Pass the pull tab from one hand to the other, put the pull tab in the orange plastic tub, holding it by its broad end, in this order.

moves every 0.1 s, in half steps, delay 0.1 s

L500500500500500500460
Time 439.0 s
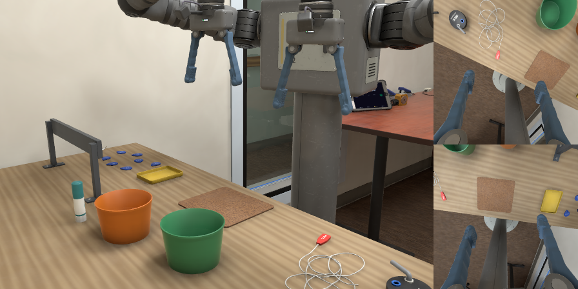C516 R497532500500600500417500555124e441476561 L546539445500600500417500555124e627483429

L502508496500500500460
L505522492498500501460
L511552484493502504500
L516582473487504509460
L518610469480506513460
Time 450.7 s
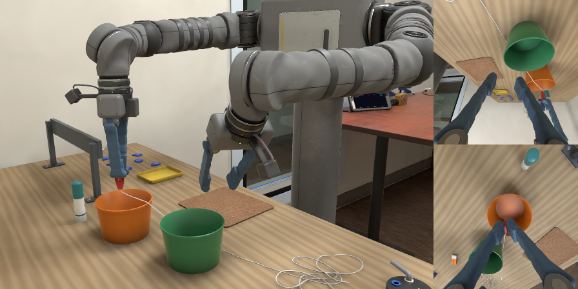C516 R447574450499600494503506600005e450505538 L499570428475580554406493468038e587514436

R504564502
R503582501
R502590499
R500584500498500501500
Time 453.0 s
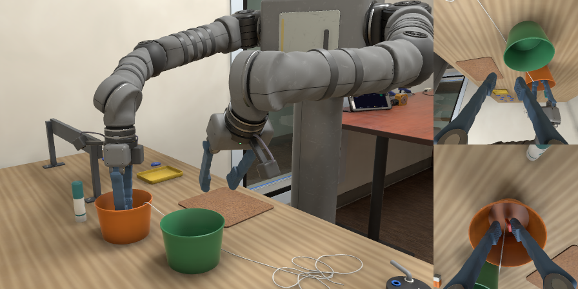C516 R448598451499600493503507600020e452517537 L499570428475580554406493468038e587514436

R500446500
R500422500e489462505
R500404500e489452505
R498392501e489444505
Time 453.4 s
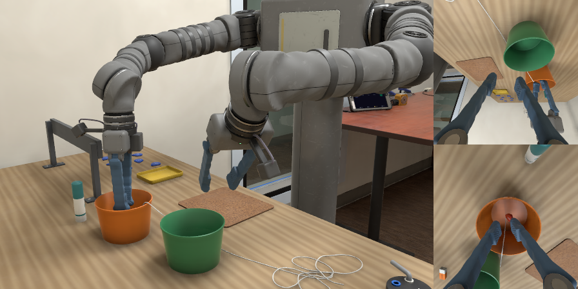C516 R448588451499600493503507600020e450511538 L499570428475580554406493468038e587514436

R501388502
R501394502
R501406502
R499430503
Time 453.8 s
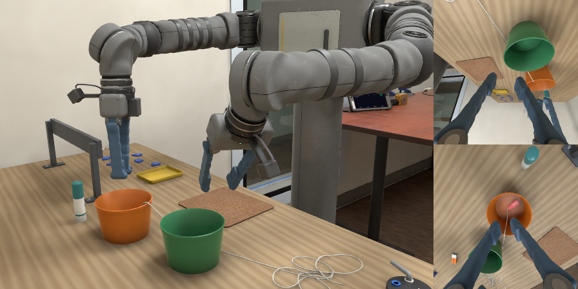C516 R448569451499600493503507600020e449500539 L499570428475580554406493468038e587514436

R499454503
R501476502
hold
hold
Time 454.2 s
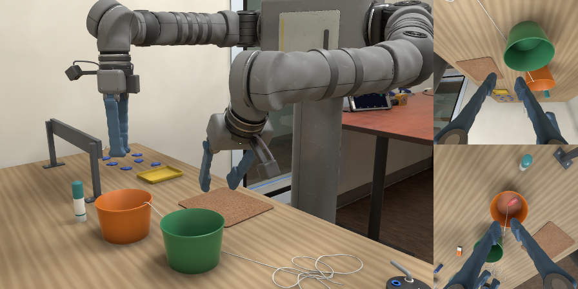C516 R448561451499600493503507600020e449497539 L499570428475580554406493468038e587514436

hold
hold
hold
hold
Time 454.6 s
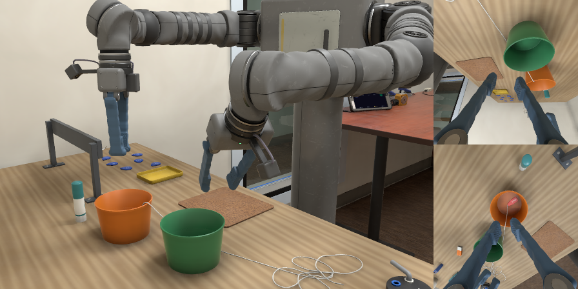C516 R448561451499600493503507600020e449497539 L499570428475580554406493468038e587514436

hold
hold
hold
hold
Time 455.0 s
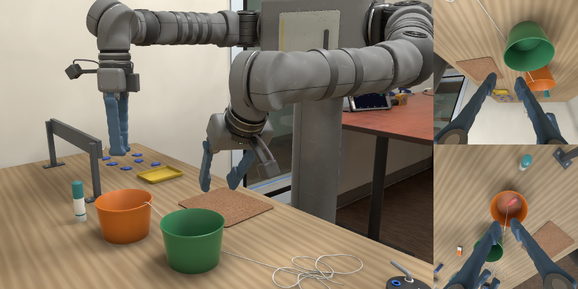C516 R448561451499600493503507600020e449497539 L499570428475580554406493468038e587514436

done
